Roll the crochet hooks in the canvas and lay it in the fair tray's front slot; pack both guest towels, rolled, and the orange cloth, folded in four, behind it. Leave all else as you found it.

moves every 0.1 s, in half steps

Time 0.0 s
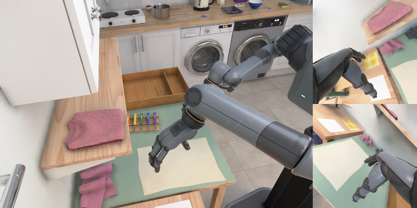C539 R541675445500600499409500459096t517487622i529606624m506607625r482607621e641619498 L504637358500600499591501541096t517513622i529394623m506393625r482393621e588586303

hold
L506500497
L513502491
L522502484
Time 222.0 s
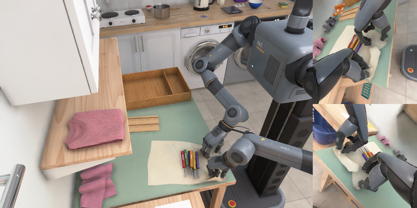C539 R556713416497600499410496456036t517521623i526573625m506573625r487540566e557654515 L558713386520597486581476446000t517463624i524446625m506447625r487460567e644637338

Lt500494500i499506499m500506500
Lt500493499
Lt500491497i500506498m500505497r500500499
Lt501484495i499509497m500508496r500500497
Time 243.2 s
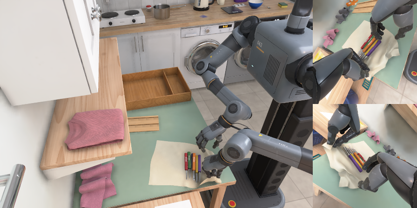C539 R551703416495600499403495475039t516519623i526575624m506575625r485575621e558655511 L551702380525596490589473464000t514461624i524451625m506449627r486458556e640635336

R505504487497500508500
R507504485497498508500
R505504485497498510500
R505504485497498510500
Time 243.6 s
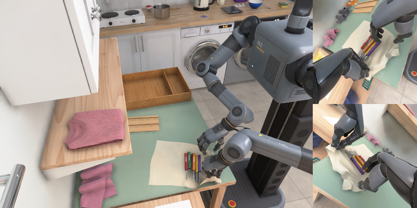C539 R552704412488599497404487474039t516519623i526575625m506575625r485575621e559656508 L551702380525596490589473464000t514461624i524451625m506449627r486458556e640635336

R505506487499500508500e498498484
R505506487499500508500
R507504485497498508500
R505504487497498508500
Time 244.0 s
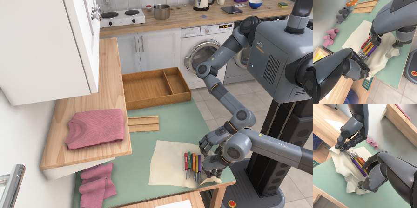C539 R553705409481598495405481474039t516519623i526575625m506575625r485575621e559656505 L551702380525596490589473464000t514461624i524451625m506449627r486458556e640635336

R505506489499498508500
R503508490499498506500
R501512492498500504500
R502516496
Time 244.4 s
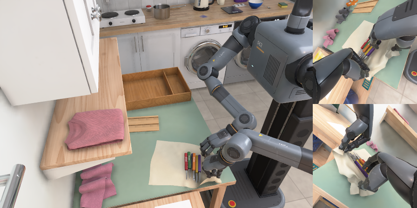C539 R553707407477597494407476473039t516519623i526575625m506575625r485575621e560656502 L551702380525596490589473464000t514461624i524451625m506449627r486458556e640635336

R502516500
R500514502
R500510500
R500508500
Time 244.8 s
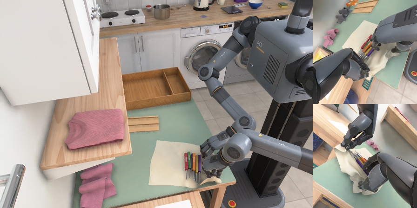C539 R553710407476597494407476474039t516519623i526575625m506575625r485575621e561657502 L551702380525596490589473464000t514461624i524451625m506449627r486458556e640635336

R500506500
hold
hold
hold
R500502500
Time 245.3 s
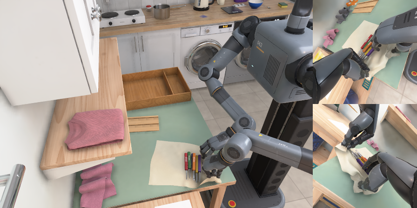C539 R553711407476597494407476474039t516519623i526575625m506575625r485575621e561657502 L551702380525596490589473464000t514461624i524451625m506449627r486458556e640635336

R500506500
R500510500
R500510500
R500508500
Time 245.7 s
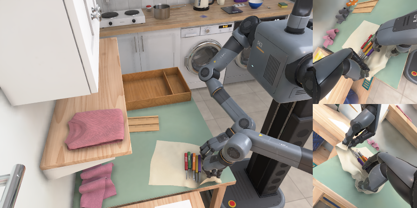C539 R554712407477597493407476474039t516520623i526575625m506575625r485575621e562658502 L551702380525596489589473464000t514461624i524451625m506449627r486458556e640635336

R500506502
hold
R498504500500500500500t501498501
Rt501497501
hold
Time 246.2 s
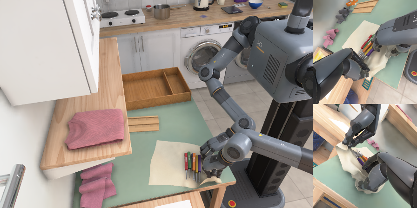C539 R554712407477597493407476474039t516520624i526575625m506575625r485575621e562658502 L551702380525596489589473464000t514461624i524451625m506449627r486458556e640635336

hold
Rt501497500
R500502502t501496500
R498502504t502496500
R498504504
R499504506
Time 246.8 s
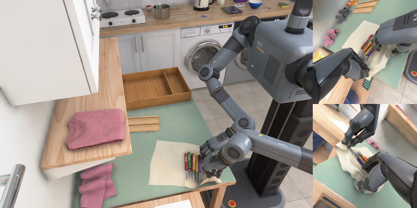C539 R553712407477597493407476474040t518519623i526575625m506575625r485575621e562658503 L551702380525596490589473464000t514461624i524451625m506449627r486458556e640635336

R499504510t500497501
R499504512t499497501
R497504514t498497501
R498504516
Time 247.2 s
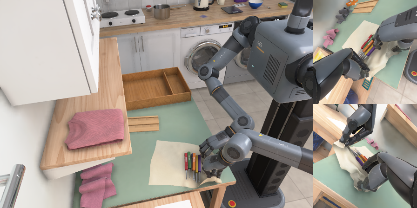C539 R553712410477597493407476474040t519518624i526575625m506575625r485575621e561658505 L551702380525596490589473464000t514461624i524451625m506449627r486458556e640635336

R498504518t497497500
R498506518
R496504519
R496504519t498498500
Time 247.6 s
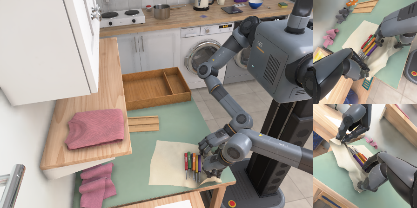C539 R553712413477597493407476474041t517518624i526575625m506575625r485575621e561658508 L551702380525596490589473464000t514461624i524451625m506449627r486458556e640635336

R498504516
R498504518
R498504518
R498504516
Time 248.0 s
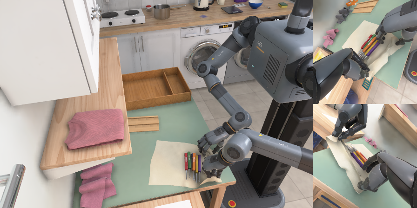C539 R552712417477597493407476474041t516518624i526575625m506575625r485575621e560657512 L551702380525596490589473464000t514461624i524451625m506449627r486458556e640635336

R498504516t499499500
R498504518
R498504518
R496504519
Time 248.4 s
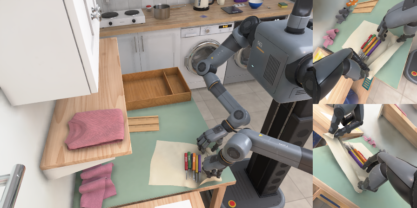C539 R552712420477597493407476474040t516518624i526575625m506575625r485575621e560657515 L551702380525596490589473464000t514461624i524451625m506449627r486458556e640635336

R496504517
R498504518
R498504518
R498504516t499498500
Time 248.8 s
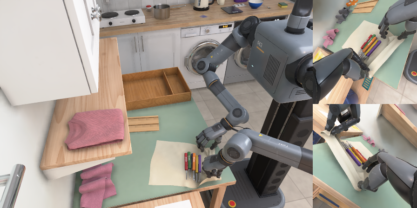C539 R551712423477597493407476474039t517519624i526575625m506575625r485575621e560656518 L551702380525596490589473464000t514461624i524451625m506449627r486458556e640635336

R497504514
R497504512
R499504508
R499504506t498497500
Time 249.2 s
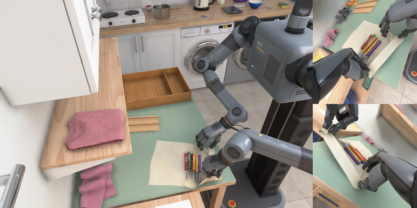C539 R551712425477597493407476474039t518520623i526575625m506575625r485575621e560656520 L551702380525596490589473464000t514461624i524451625m506449627r486458556e640635336

R499504506
Rt497496500
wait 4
R500500502t498495500
R500498502t498494500i500501500m500501500r500501500
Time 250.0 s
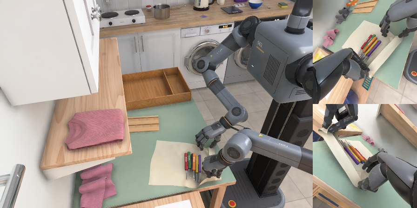C539 R551712425477597493407476474040t516518623i526575625m506575625r485575621e560656520 L551702380525596490589473464000t514461624i524451625m506449627r486458556e640635336

R498494502t498495500
R500490500t499497500i500502500m500502500r500502500
R502486496t501501500
R501484494i500502500m500502500r500502500
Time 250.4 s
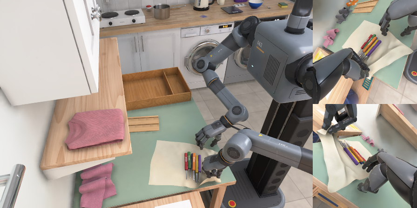C539 R551710425477597493407476474047t515514623i526577625m506577625r485577621e560656520 L551702380525596489589473464000t514461624i524451625m506449627r486458556e640635336

R501484492502500496500t502502500
R503488490501502494500t501500500m500502500r500502500
R505490487501504492500i500501500m500501500
R505492487503504490500i500501500m500501500
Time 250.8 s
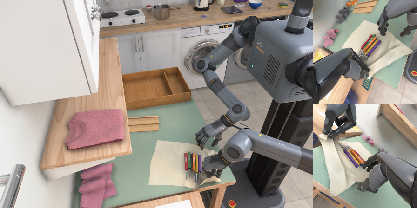C539 R552707423481598495405480475047t517515623i526578625m506579625r485579621e560656519 L551702380525596489589473464000t514461624i524451625m506449627r486458556e640635336

R505490485503504490500t500499500i500501500r500501500
R505492487503504492500t500498500i500502500m500501500r500501500
R505492487503502492500m500501500r500501500
R505492485503502490500m500502500r500502500
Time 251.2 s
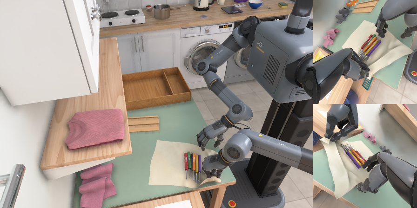C539 R553706420488599497404488477050t516513623i527580625m506580625r484580621e560657515 L551702380525596490589473464000t514461624i524451625m506449627r486458556e640635336

R505492485501504490500i500501500r500501500e498500482
R505492487501504492500t500499500i500501500r500501500
R503492490503504492500r500501500
R503494490503502492500t500499500i500501500m500501500
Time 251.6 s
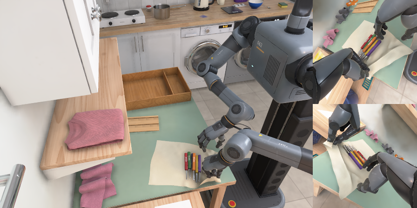C539 R554704417495600499402495479052t516513623i527581625m506581625r484581621e560657511 L551702380525596490589473464000t514461624i524451625m506449627r486458556e640635336

R503496492501502494500
R501496492502502496500
R501496494
R502496496500500498500
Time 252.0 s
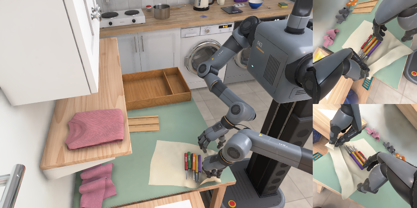C539 R555703415499600501402499480053t516512623i527581625m506582625r484582621e561658509 L551702380525596490589473464000t514461624i524451625m506449627r486458556e640635336

hold
hold
hold
hold
R502500500500500502500
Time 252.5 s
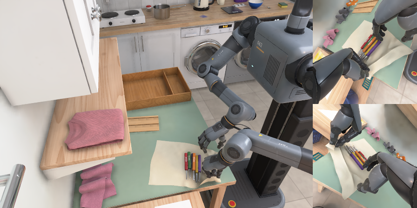C539 R555703415499600500402499481053t516512623i527581625m506582625r484582621e561658509 L551702380525596490589473464000t514461624i524451625m506449627r486458556e640635336

R506500501498500504500
R508500501497498506500t500499500i500501500m500501500r500501500
R508498501497496508500
R508498501497496510500i500501500r500501500
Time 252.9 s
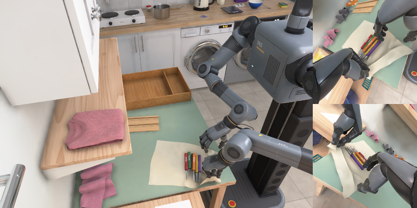C539 R556703415494600498402494479054t516512623i527582625m506583625r484582621e561658509 L551702380525596490589473464000t514461624i524451625m506449627r486458556e640635336

R510498501497496512500t501499500
R512498501497496512500
R514498501497496512500
R514498503495496513500t500499500i500501500m500501500r500501500
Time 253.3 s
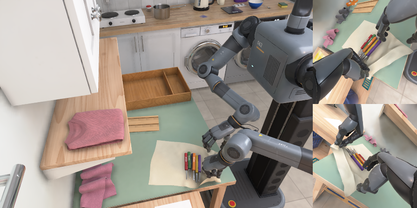C539 R559702415484599496404484476055t517511623i527582625m506583625r484583621e561658509 L551702380525596490589473464000t514461624i524451625m506449627r486458556e640635336

R512498503495496513500
R512500503497496512500t500499500i500501500m500501500r500501500e496496496
R512498501497496514500r500501500e495496492
R512498501495496515500t500499500i500501500m500501500r500501500e500498496
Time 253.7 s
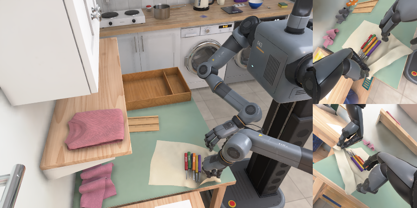C539 R561702416474596492407473474057t517510623i527583625m506584625r484584621e561658509 L551702380525596490589473464000t514461624i524451625m506449627r486458556e640635336

R514500501495496513500e502500498
R514500503497496512500t500499500i500501500m500501500r500501500e500500496
R512498503497496512500
R512498501495496513500
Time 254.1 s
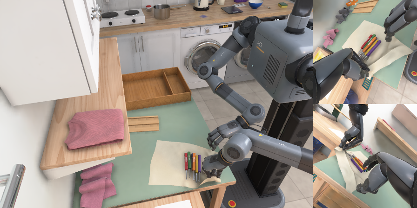C539 R563701416465593489411463472058t517509623i527584625m506585625r484585621e561658508 L551702380525596490589473464000t514461624i524451625m506449627r486458556e640635336

R512502501495496513500
R512504501495496513500
R510508501495496513500
R510512499495498513500
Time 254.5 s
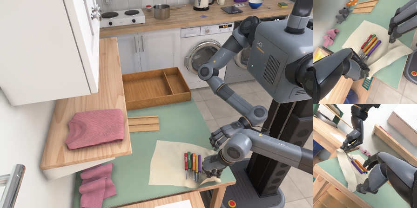C539 R566703416457589484416454471058t517509623i527584625m506585625r484585621e561658507 L551702380525596490589473464000t514461624i524451625m506449627r486458556e640635336

R508514499495498513500
R508514501495498513500e514510499
R510516501495498513500e520516502
R510516501495496513500e520516502
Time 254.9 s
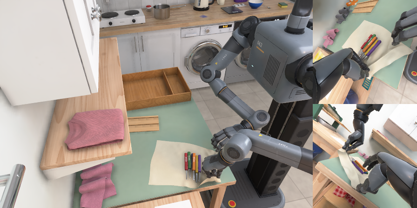C539 R567706416448583480422445472058t517509623i527584625m506585625r484585621e565661507 L551702380525596490589473464000t514461624i524451625m506449627r486458556e640635336

R508514501495496515500e518514502
R508514499495498515500e520514500
R508516499495498513500e520514500
R510516501495496513500e518512502
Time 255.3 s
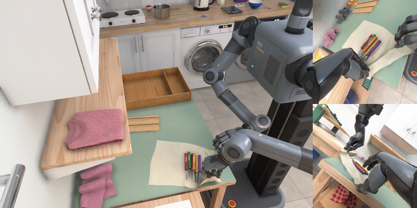C539 R569709416440577476429436472058t517509623i527584625m506585625r484585621e569664507 L551702380525596490589473464000t514461624i524451625m506449627r486458556e640635336

R510516501495496513500e520512502
R508518499495498511500e522512502
R504522500497498508500e522512502
R502524500e521512504
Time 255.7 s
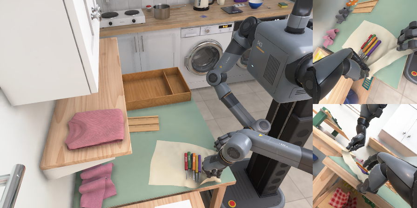C539 R570713415435571473434430472058t517509623i527584625m506585625r484585621e574666507 L551702380525596490589473464000t514461624i524451625m506449627r486458556e640635336

R502526500e519512504
R500526502e519510504
R500522502e519510506
R500518500e519508506
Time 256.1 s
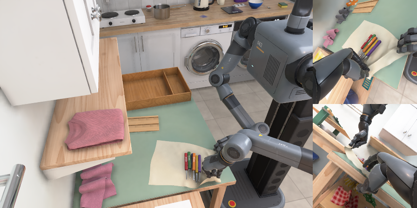C539 R570718415435571473434430473058t517509623i527584625m506585625r484585621e578669508 L551702380525596490589473464000t514461624i524451625m506449627r486458556e640635336

R500514500e517508506
R500510500e513506505
Re508504503
hold
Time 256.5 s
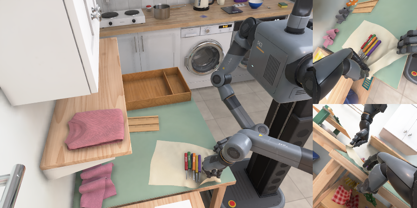C539 R570720415435571473434430473058t517509623i527584625m506585625r484585621e581670509 L551702380525596490589473464000t514461624i524451625m506449627r486458556e640635336

hold
hold
R500504500
R500506500
R502506500
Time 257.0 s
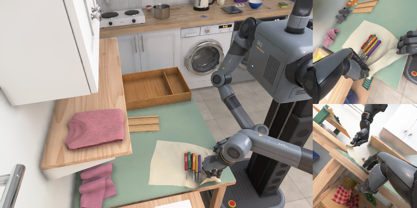C539 R570721415435571473434430473058t517509623i527584625m506585625r484585621e581670509 L551702380525596490589473464000t514461624i524451625m506449627r486458556e640635336

hold
R500502500
R500502500
R500502500
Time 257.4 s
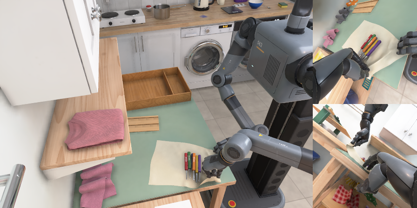C539 R570721415435571473434430473059t517509623i527585625m506585625r484585621e581670509 L551702380525596490589473464000t514461624i524451625m506449627r486458556e640635336

R500504502
hold
R502504502500500500500
R502502502
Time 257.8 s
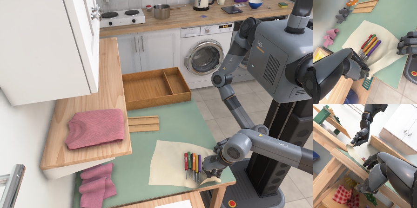C539 R571722415435571473434430473060t517509623i527586625m506586625r484585621e582670509 L551702380525596490589473464000t514461624i524451625m506449627r486458556e640635336

R504502504
R506502503i500498500m500498500
R508502503i500497500
R508502503
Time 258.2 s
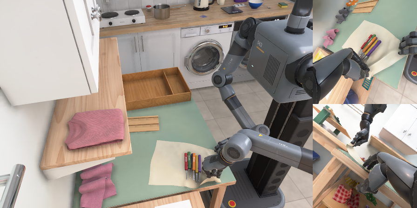C539 R572722416435571473434430473060t517509623i527586625m506586625r484585621e582671509 L551702380525596490589473464000t514461624i524451625m506449627r486458556e640635336

R508502503m500497500
R508502503
R509502505i500496499
R509502505m500496499
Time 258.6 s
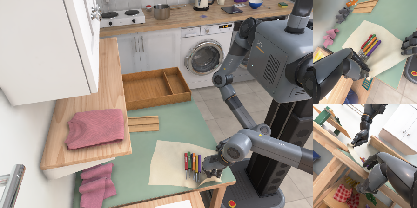C539 R574722417435571472434429473060t517509623i527586624m506586625r484585621e583671510 L551702380525596490589473464000t514461624i524451625m506449627r486458556e640635336

R509502505i500496500
R506502503
R506502503
hold
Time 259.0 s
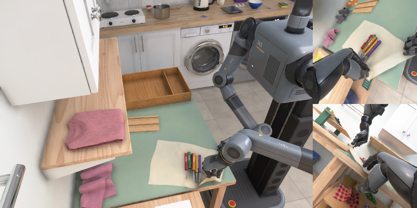C539 R575722417435571472435429473059t517509623i527585624m506585624r484585621e584671510 L551702380525596490589473464000t514461624i524451625m506449627r486458556e640635336

R502502502m500497500
R502502502
Rm500497500
hold
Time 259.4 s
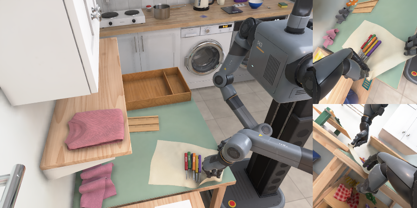C539 R576721417435571473435429473059t517509623i527585624m506585624r484585621e584671510 L551702380525596490589473464000t514461624i524451625m506449627r486458556e640635336

hold
R498500500500500500500t500502500i500498500m500499500r500496500
R498498500t500506500i500496500m500498500r501494500e507502507
R498498500t500502500i500497500r500498500e507502509
R496496500t500505500i499495500m500495500r500496500
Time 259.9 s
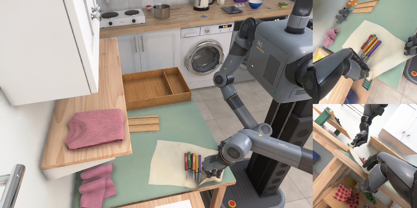C539 R575721417435571472435429473054t517513623i527583624m506583624r484581621e585672511 L551702380525596490589473464000t514461624i524451625m506449627r486458556e640635336

Ri500495500m500495500
R496496498t500504500i500495500m500495500r500495500
Rt500504500i500495500m500495500
R498496498t500504500i500495500m500495500r500496500
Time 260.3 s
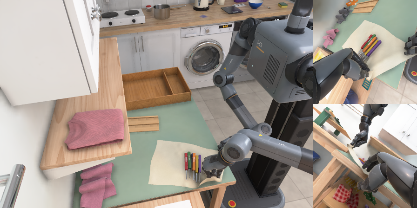C539 R575720417435571472435429473044t517517623i526578625m506578625r485576621e584671511 L551702380525596490589473464000t514461624i524451625m506449627r486458556e640635336

R498496498i500495500m500495500
R498498498t500503500i500495500m500495500r500496500
R496498500t500503500i500495500m500495500
R496496500t500502500i500498500m500499500r500496500
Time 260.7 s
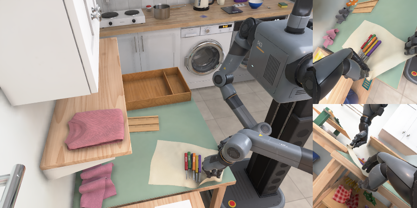C539 R574719417435571472435429473037t517521623i526574625m506574625r485572621e584671511 L551702380525596490589473464000t514461624i524451625m506449627r486458556e640635336

R498496498t500508499i500495499m500497499r500496500
R498498498t500503500i500495500m500495500r500496500
R498496498t500503500m500495500
R498496498t500502500i500496500m500495500r500496500
